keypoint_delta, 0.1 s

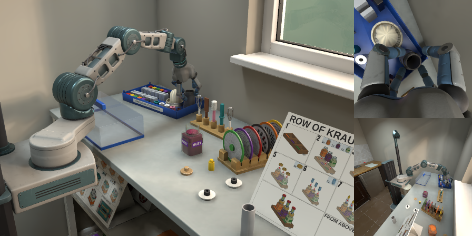R 50 615 1762, 25 91 34, 83 -1 -56, 51, tips 0 -38 157, 43 0 157, 0 32 158, -42 0 157. Base. Camera 701, 0 39 92, 100 1 0

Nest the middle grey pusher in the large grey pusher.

R500500500495500504505500496t500497501i498500500m500505501r501500500 B500500500
